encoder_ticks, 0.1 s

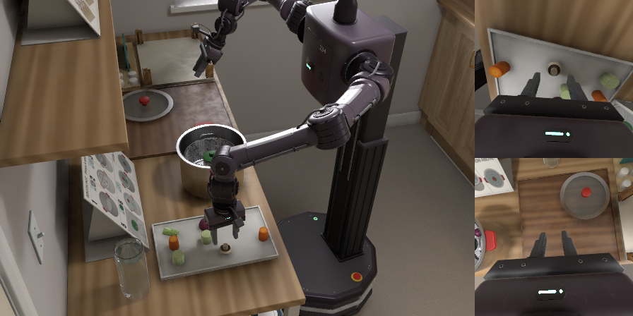R joints 114 92 -104 136 -78 -19 -39, 436 -350 245, 53 -9 -84, -17 -99 0, 31. L joints 96 37 -121 67 -66 15 31, 579 315 73, 0 0 -100, 100 0 0, 55. Torso joints 811. Base. Camera 944 1296 1263, -29 -71 -64, -93 37 1
3350,3090,865,3591,1160,1832,1609,31,3135,2474,669,2811,1302,2215,2404,55,811,0,0,2048

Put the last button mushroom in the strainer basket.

3350,3089,865,3591,1160,1832,1609,31,3124,2472,668,2804,1311,2213,2402,55,811,0,0,2048
